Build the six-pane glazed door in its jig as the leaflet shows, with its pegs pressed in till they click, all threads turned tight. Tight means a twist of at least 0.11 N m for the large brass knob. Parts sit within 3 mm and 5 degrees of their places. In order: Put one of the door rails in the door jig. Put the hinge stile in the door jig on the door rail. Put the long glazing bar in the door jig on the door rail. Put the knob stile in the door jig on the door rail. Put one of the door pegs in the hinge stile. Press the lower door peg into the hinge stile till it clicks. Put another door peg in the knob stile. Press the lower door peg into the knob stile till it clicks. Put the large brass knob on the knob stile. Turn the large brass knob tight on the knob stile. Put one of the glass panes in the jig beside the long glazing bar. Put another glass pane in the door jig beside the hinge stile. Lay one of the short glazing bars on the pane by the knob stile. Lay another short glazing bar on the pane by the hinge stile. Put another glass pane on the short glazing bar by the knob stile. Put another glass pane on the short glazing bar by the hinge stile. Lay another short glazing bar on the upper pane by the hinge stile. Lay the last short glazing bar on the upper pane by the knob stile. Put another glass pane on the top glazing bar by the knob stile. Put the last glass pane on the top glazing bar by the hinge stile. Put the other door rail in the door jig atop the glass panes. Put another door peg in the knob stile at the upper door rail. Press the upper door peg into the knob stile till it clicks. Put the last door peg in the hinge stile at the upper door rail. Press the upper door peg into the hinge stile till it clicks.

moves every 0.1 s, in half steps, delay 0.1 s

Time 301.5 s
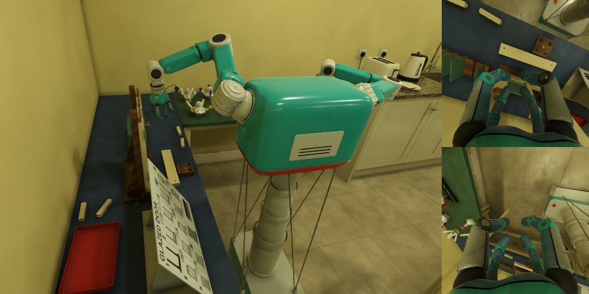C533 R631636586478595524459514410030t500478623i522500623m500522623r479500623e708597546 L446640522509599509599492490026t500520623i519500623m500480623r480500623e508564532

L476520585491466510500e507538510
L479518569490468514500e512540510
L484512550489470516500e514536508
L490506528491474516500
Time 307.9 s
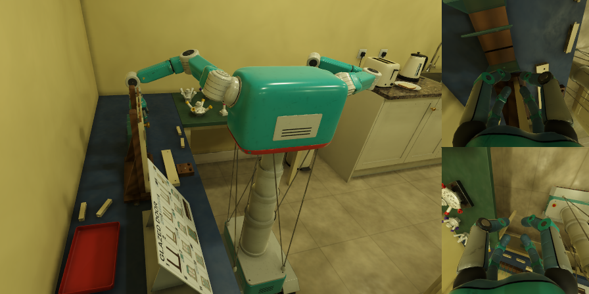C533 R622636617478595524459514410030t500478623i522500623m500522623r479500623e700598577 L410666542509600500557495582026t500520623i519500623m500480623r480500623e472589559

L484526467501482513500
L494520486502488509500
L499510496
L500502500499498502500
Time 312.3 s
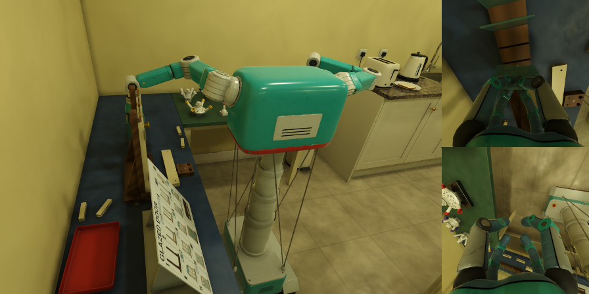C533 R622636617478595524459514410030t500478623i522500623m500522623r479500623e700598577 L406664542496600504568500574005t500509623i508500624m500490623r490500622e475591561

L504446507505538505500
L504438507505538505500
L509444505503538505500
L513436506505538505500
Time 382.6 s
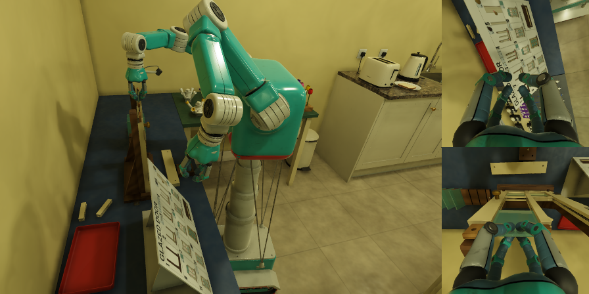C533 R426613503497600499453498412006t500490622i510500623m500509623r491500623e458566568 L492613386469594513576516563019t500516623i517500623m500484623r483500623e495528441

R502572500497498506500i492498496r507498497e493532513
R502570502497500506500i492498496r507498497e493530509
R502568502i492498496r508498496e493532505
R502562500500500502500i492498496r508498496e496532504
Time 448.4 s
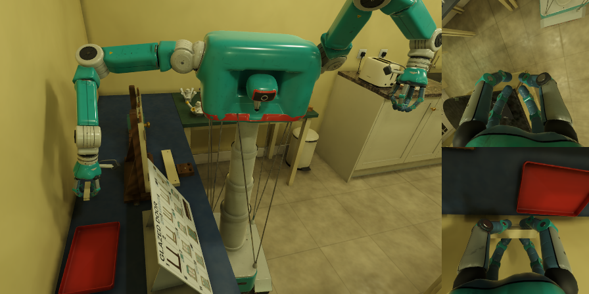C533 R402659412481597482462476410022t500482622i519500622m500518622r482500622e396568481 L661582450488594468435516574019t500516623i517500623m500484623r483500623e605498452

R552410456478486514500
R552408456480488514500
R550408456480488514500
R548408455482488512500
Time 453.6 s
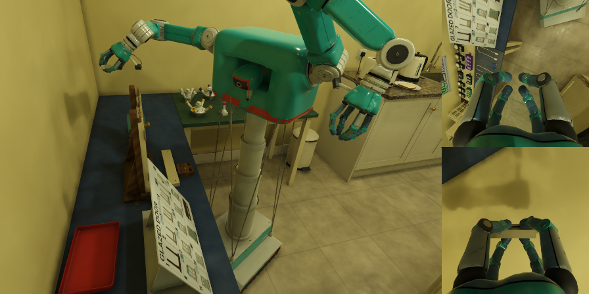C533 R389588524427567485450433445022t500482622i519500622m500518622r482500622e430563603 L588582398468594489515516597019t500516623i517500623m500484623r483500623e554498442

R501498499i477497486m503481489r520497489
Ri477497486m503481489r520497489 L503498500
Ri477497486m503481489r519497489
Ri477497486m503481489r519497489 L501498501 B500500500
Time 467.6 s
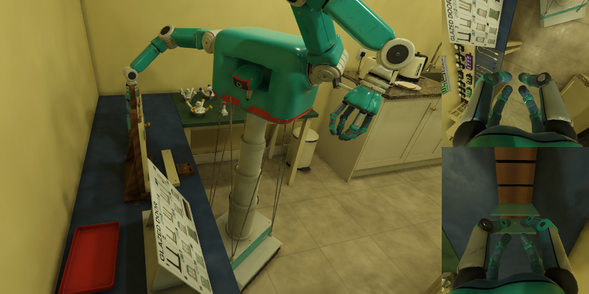C533 R390671590501600497412502547026t500481623i520500623m500520623r480500623e441573618 L588582398468594489515516597019t500516623i517500623m500484623r483500623e554499442

R504510493501502499500
R507522485503502500500
R508530482e493522487
R506534486
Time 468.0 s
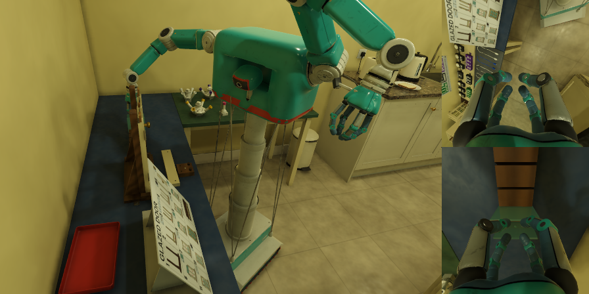C533 R391674588501600498412502547026t500481623i520500623m500520623r480500623e441575617 L588582398468594489515516597019t500516623i517500623m500484623r483500623e554499442

R504534493
R503530497
R501516501
hold
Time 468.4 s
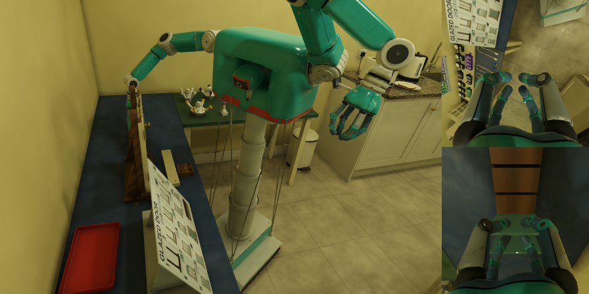C533 R391681587501600498412502547026t500481623i520500623m500520623r480500623e440581615 L588582398468594489515516597019t500516623i517500623m500484623r483500623e554499442

hold
Rt500505500i496500500m500496500r504500500
Ri495500500m500495500r505500500
Rt500506500i495500500m500495500
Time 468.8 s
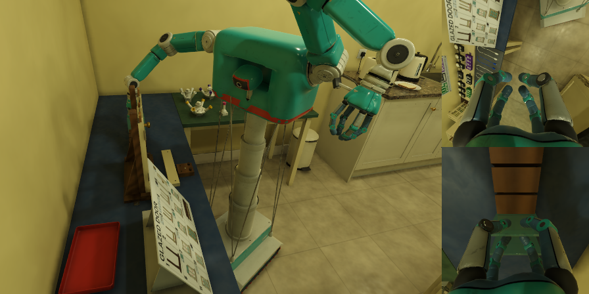C533 R391681587501600498412502547020t500484623i518500623m500517623r482500623e440582615 L588582398468594489515516597019t500516623i517500623m500484623r483500623e554499442

Rt500506500i494500500m500495500r505500500
Rt500506500i494500500m500495500r505500500
Rt500506500i494500500m500495500r505500500
Rt500506500i494500500m500494500r505500500
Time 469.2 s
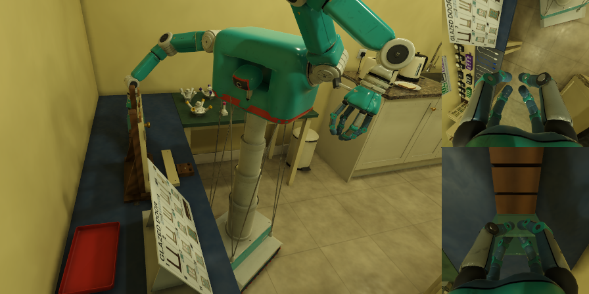C533 R391681587501600498412502547009t500490624i512500624m500512624r487500623e440582615 L588582398468594489515516597019t500516623i517500623m500484623r483500623e554499442

Rt500501500i494500500m500498500r506500500
Rt500500499i494500499m500499499r501500499
Rt500505497i495500497m500494497r505500497
Rt500510495i491500494m500489494r510500494
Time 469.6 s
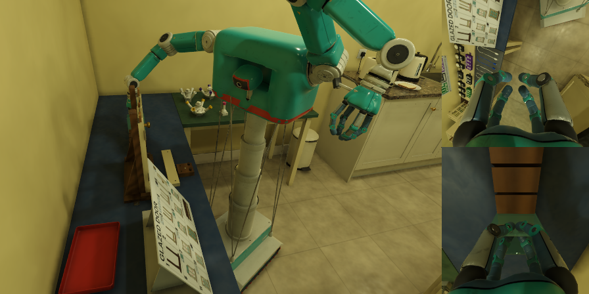C533 R391681587501600498412502547008t500490624i509500624m500512624r488500624e440582615 L588583398468594489515516597019t500516623i517500623m500484623r483500623e554499442

hold
R500496500t500508496
R500486500
R500474500
R501464501
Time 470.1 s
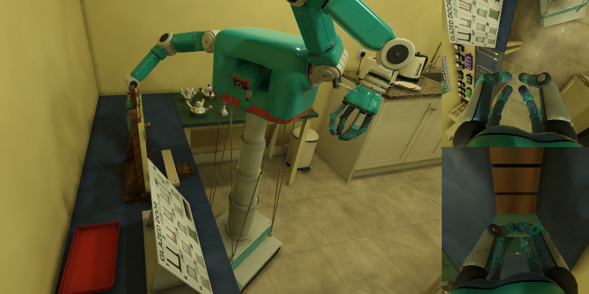C533 R391681587501600498412502547005t500492624i508500623m500510623r489500623e440581615 L588582398468594489515516597019t500516623i517500623m500484623r483500623e554499442

R500458500
R500462500
R500470500
R501484501
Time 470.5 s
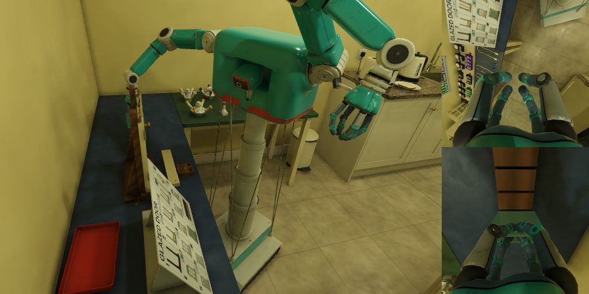C533 R391673587500600498412501547005t500492624i508500623m500510623r489500623e440574617 L588582398468594489515516597019t500516623i517500623m500484623r483500623e554499442

hold
hold
R500496500
hold
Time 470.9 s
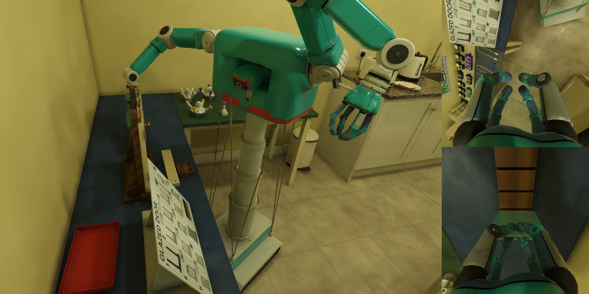C533 R391671587501600498412502547005t500492624i508500623m500510623r489500623e440573617 L588582398468594489515516597019t500516623i517500623m500484623r483500623e554499442

hold
R506482497
R514468492
R527458480499496499500
R540456467496492496500
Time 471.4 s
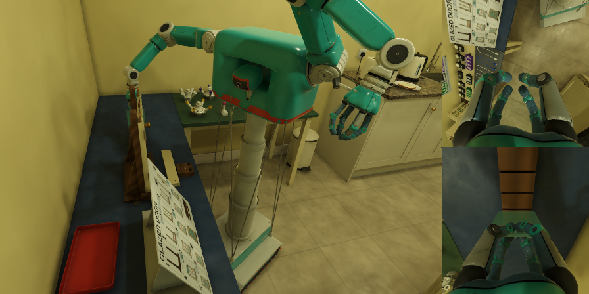C533 R394666585501600498411502546005t500492624i508500623m500510623r489500623e440567618 L588582398468594489515516597019t500516623i517500623m500484623r483500623e554499442

R542460463495482491500
R541466464490474487500
R542466460488470484500
R548464455486468485500
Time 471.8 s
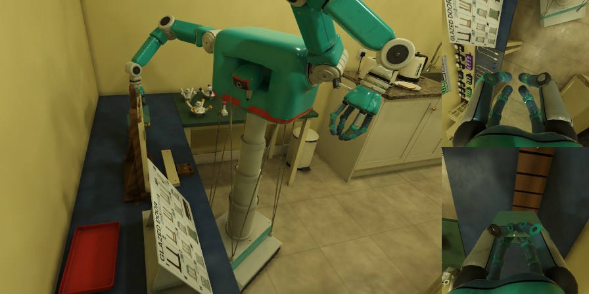C533 R403660578508599493406510533005t500492624i508500623m500510623r489500623e441562618 L588583398468594489515516597019t500516623i517500623m500484623r483500623e554499442

R552460450488466487500
R555458448486466488500
R555454442486468488500
R558452439488468490500
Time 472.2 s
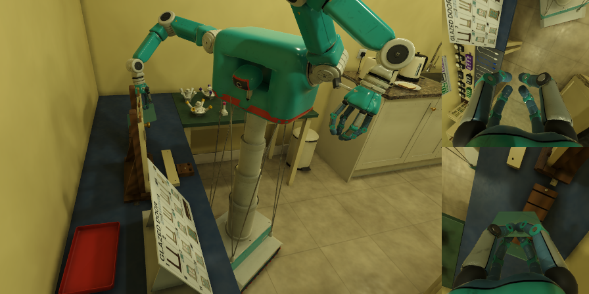C533 R414651566520597488402521507005t500492624i508500623m500510623r489500623e441557618 L588583398468594489515516597019t500516623i517500623m500484623r483500623e554499442

R558446434485466493500
R557442432485466493500
R554438429486466494500
R551436429486468497500t500507497i491500495m499491496r510500495
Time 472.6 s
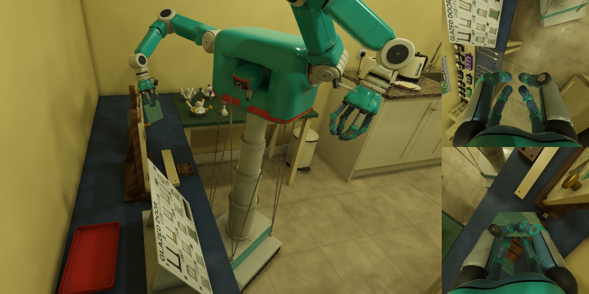C533 R427640552529594484405526480005t500492624i508500623m500510623r489500623e440554617 L588583398468594489515516597019t500516623i517500623m500484623r483500623e554499442

R547430428486468500500
R542426428487468501500
R534422429489470503500
R526420431489470503500
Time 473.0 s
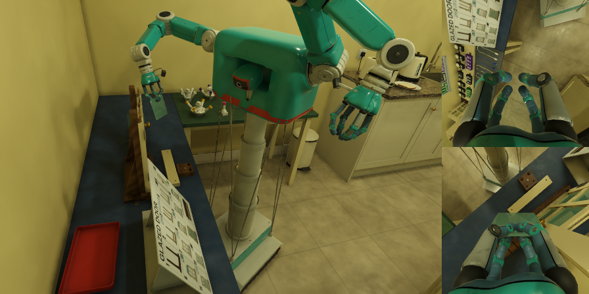C533 R437625536533593483413522456005t500492624i508500623m500510623r490500623e438556614 L589582398468594489515516597019t500516623i517500623m500484623r483500623e554499442

R519416433490470507500
R512414434490470510500
R503410434493472513500
R495410436497472514500
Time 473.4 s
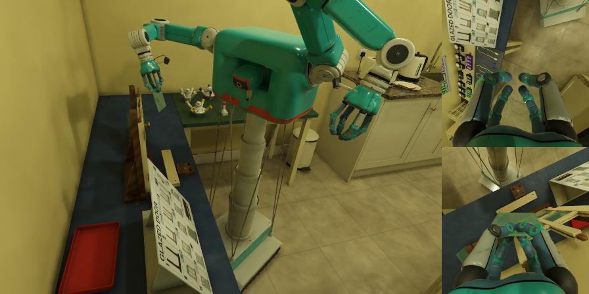C533 R440605520530594484426512434005t500492624i508500623m500510623r490500623e429564601 L588582398468594489515516597019t500516623i517500623m500484623r483500623e554499442

R483412439498472518500
R475416444501472521500
R469426452504472524500m499491495e474472414
R466440458508474526500m499491495e485456426
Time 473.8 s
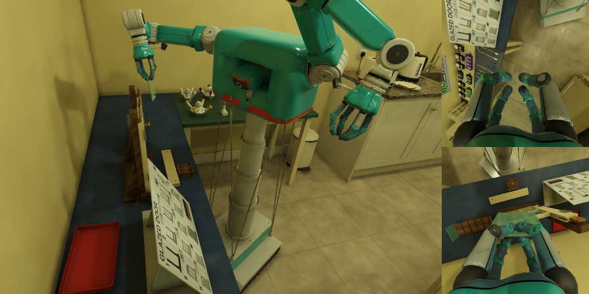C533 R435588508518598490441503420005t500492624i508500623m500510623r490500623e422562581 L588582398468594489515516597019t500516623i517500623m500484623r483500623e554498442

R467460468511478526500m499491495e492452445
R471478478511482523500m499491496e497460462
R478490488508488517500m499491496e499474476
R486498497507492513500m499491496e500484489
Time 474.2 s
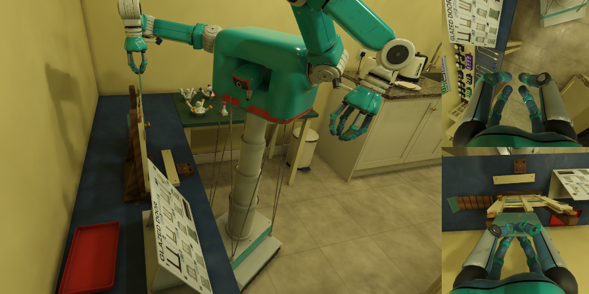C533 R428583503504600498451501413005t500492624i508500623m500510623r490500623e421554573 L588583398468594489515516598019t500516623i517500623m500484623r483500623e554498442

R494500500m499491496e501484499
Rm499491496e501488501
R500496500499500501500m499491495
Rt500508496m499491495e501492504
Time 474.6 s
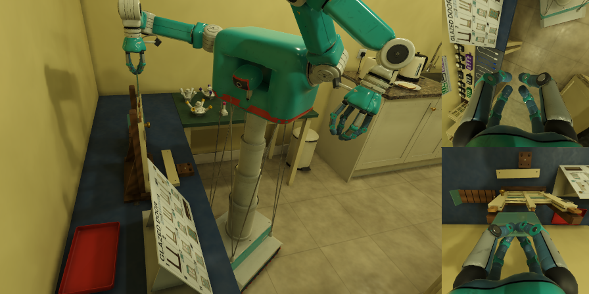C533 R427583503500600501453500412005t500492624i508500623m500510624r490500623e421551571 L588582398468594489515516597019t500516623i517500623m500484623r483500623e554498442

Rm499491495
Rm499491496
Rm499491496
Rm499491496
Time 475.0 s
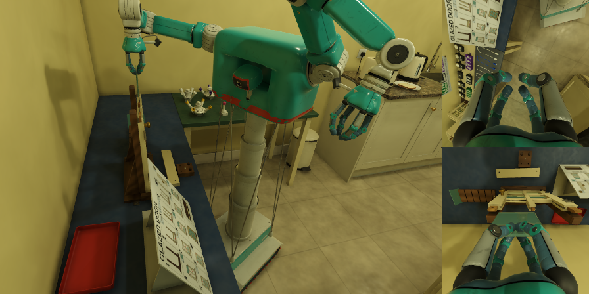C533 R427583503500600500453500412005t500492624i508500623m500510624r490500623e421550572 L588583398468594489515516597019t500516623i517500623m500484623r483500623e554498442

R501498501m499491495
R500506503501504499500m499491495
R498516504503506497500m499491495
R499526501503506497500i492499496m499491496
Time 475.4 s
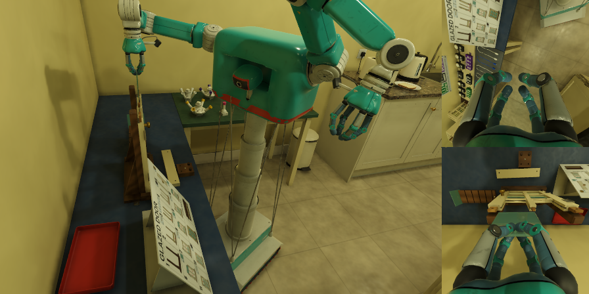C533 R426585503501600502451502413005t500492624i508500623m500510623r490500623e421551572 L588583398468594489515516597019t500516623i517500623m500484623r483500623e554498442

R499530501503504497500m499491496
R500526503m499491496
R503522503m499491496
Rm498491495
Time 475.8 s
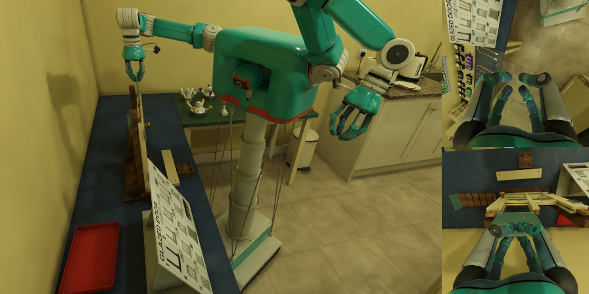C533 R426591503502600503450504414005t500492624i509500623m500510624r490500623e421553572 L588583398468594489515516597019t500516623i517500623m500484623r483500623e554498442

R501502501m498491495
Ri491499495m498491495
Ri491499495m498491496
Ri491499495m498491496r509499495
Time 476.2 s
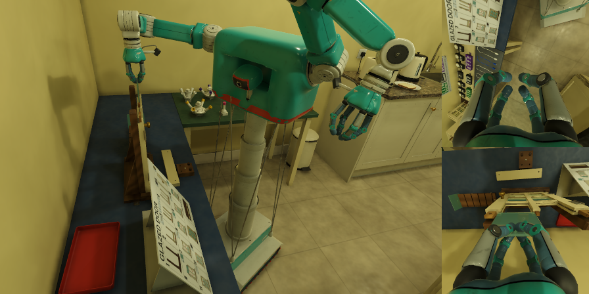C533 R426592503502600503450503414005t500492624i509500623m500510623r490500623e421554572 L588583398468594489515516597019t500516623i517500623m500484623r483500623e554498442

Rm498491496r509499495
Rm498491495r509499495
Rm498491495r509499495
Ri492499495m498491495r509499495
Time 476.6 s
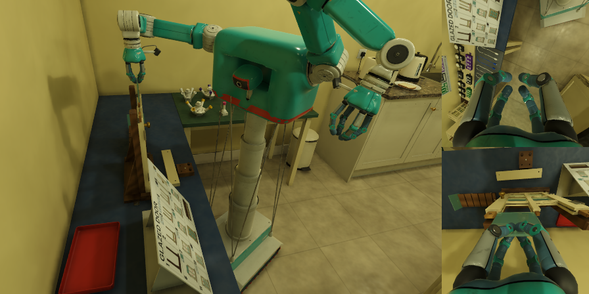C533 R426592503502600503450504414005t500492624i509500623m500510623r490500623e421554572 L588583398468594489515516597019t500516623i517500623m500484623r483500623e554498442

R501498499m498491496
R500500497m498491496
R500504497i492499496m498491496
R501508499i492499496m498491496
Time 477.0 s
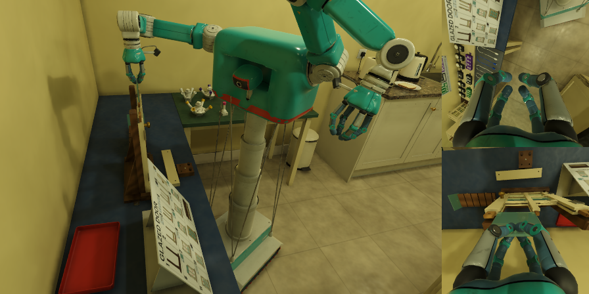C533 R426593503502600503450503414005t500492624i509500623m500510624r490500623e421554572 L588583398468594489515516597019t500516623i517500623m500484623r483500623e554498442

Ri492499496m498491496
R503500503i491499496m498491496r509499496
Ri491499496m498491496r509499496
Ri491499495m498491495r509499495
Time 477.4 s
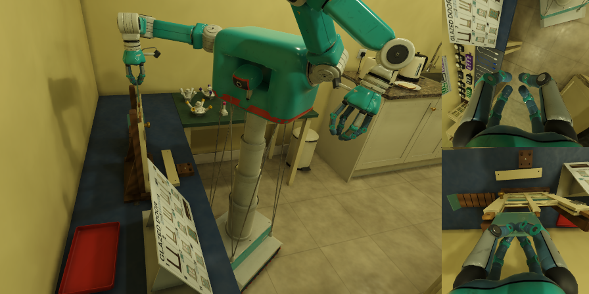C533 R426594503502600503450504414005t500492624i509500623m500510624r490500623e421555572 L588583398468594489515516597019t500516623i517500623m500484623r483500623e554498442

R501498501i492499495m498491495r509499495
R500510503i492499495m498491495r509499495
R500526503497498500500i492499496m498491496r509499496
R500546503i492499496m498491496r509499496
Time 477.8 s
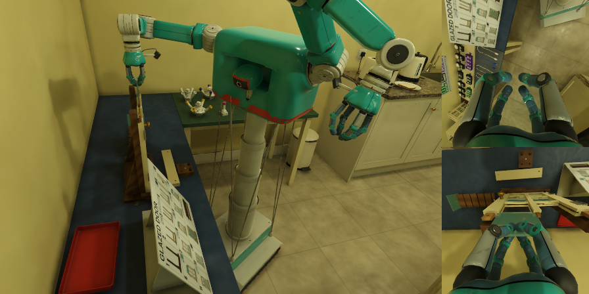C533 R426597503502600502450503413005t500492624i509500623m500510624r490500623e421556573 L588583398468594489515516597019t500516623i517500623m500484623r483500623e554498442

R500558503499498499500i492499496m498491496r509499496
R500562503499498499500i492499495m498491495r509499495
R500558500i492499495m498491495r509499495
R501542501i492499495m498491495r509499495
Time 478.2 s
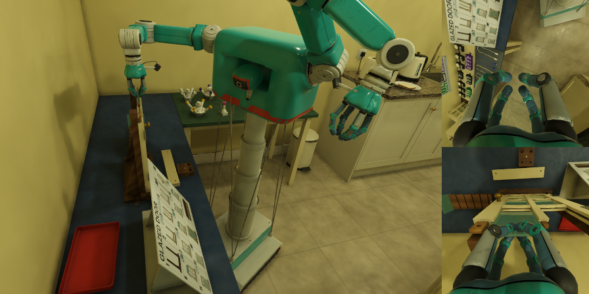C533 R425610503503600501451503413004t500492624i509500623m500510624r490500623e421562574 L588583398468594489515516597019t500516623i517500623m500484623r483500623e554498442

R503528503i492499496m498491496e500504503
R503520500i492499496m498491496e500502497
R503514500i492499496m498491496r509499496
R501506501500498500500i492499496m498491496r509499496
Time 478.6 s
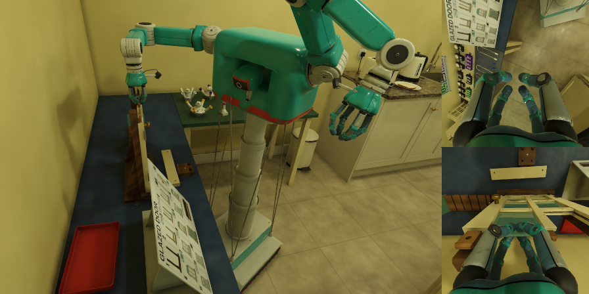C533 R426615503503600501451503413005t500492624i509500623m500510624r490500623e421563574 L588582398468594489515516598019t500516623i517500623m500484623r483500623e554499442

Ri492499496m498491496r509499496
Ri492499495m498491495r509499495
Ri492499496m498491495r509499495
Rt500506497i494499497m499493497r507499497
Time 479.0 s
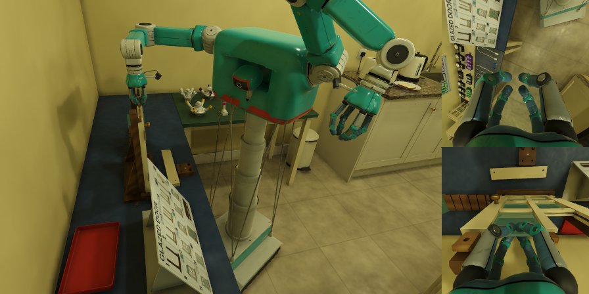C533 R426616503503600501452503412004t500492624i509500623m500510624r490500623e421564574 L588583398468594489515516597019t500516623i517500623m500484623r483500623e554499442

Rt500502499i498500499m500498499r502500499
R501498501t500499500i501500500m500501500r499500500
Rt500498500i502500500m500502500r498500500
Rt500497500i503500500m500503500r497500500
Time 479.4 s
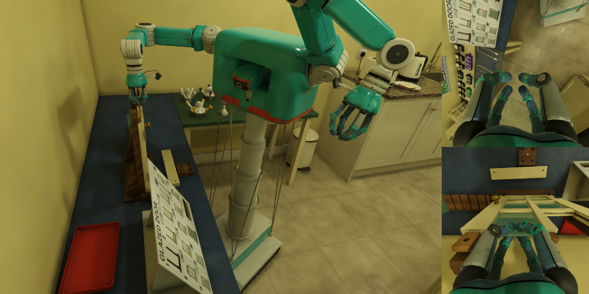C533 R426616503503600501452503412007t500491624i510500624m500511624r489500624e421564574 L588583398468594489515516597019t500516623i517500623m500484623r483500623e554499442

Rt500496500i504500500m500504500r496500500
Rt500491499i508500500m500508500r492500500
Rt500493499i505500500m500505500r494500500
Rt500496499m500502500r498500500
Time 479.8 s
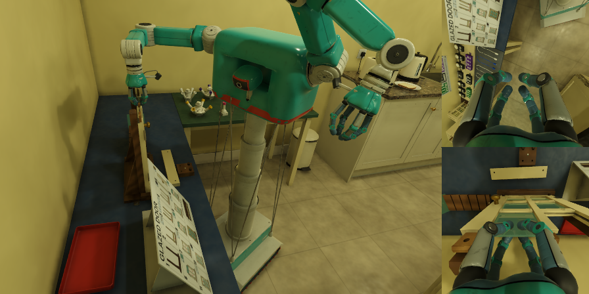C533 R426616503503600502452503412018t500485624i515500623m500516624r484500624e421564574 L588583398468594489515516597019t500516623i517500623m500484623r483500623e554499442

hold
R500496500t500501500
R500486500
R501474501
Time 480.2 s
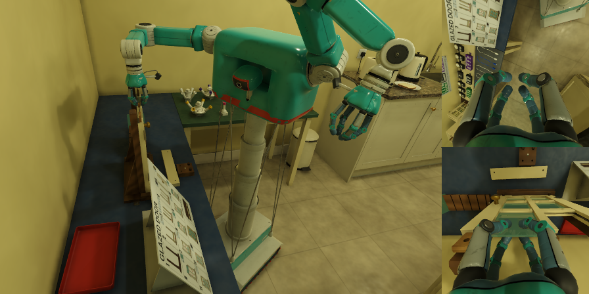C533 R426615503503600502452503412021t500483623i517500623m500517624r483500624e421564574 L588583398468594489515516597019t500516623i517500623m500484623r483500623e554499442

R504462502
R511458503
R522456509
R531458512
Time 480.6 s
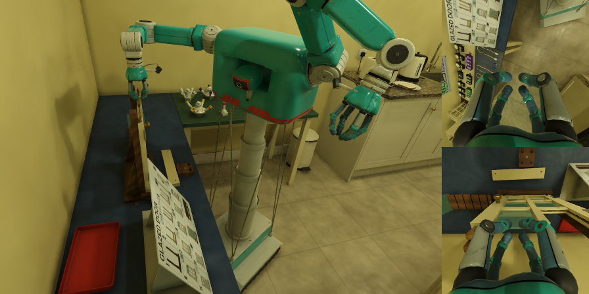C533 R428607504503600501452503412020t500483623i517500623m500517624r483500624e421560575 L588583398468594489515516597019t500516623i517500623m500484623r483500623e554499442

R528466509
R522476506
R511486503
R504494502
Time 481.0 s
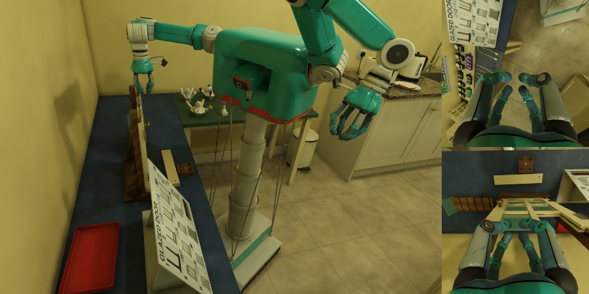C533 R432602505503600501452502412020t500483623i517500623m500517624r483500624e421558575 L588583398468594489515516597019t500516623i517500623m500484623r483500623e554499442

hold
hold
hold
R503492511500504500500t500497500i503500500m500503500r497500500
R501484524501510499500
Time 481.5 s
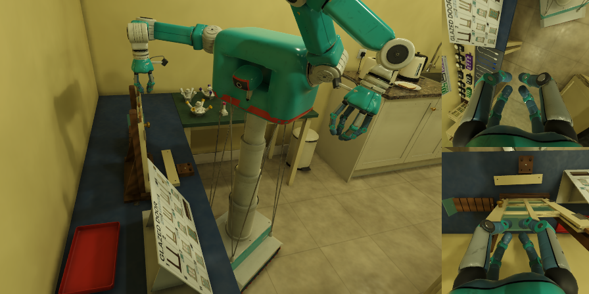C533 R433602506503600502451503413021t500483623i517500623m500517624r483500624e421557576 L588583398468594489515516597019t500516623i517500623m500484623r483500623e554499442

R493478551503520497500
R487478576504528496500
R481484596506532497500
R475492604506532497500
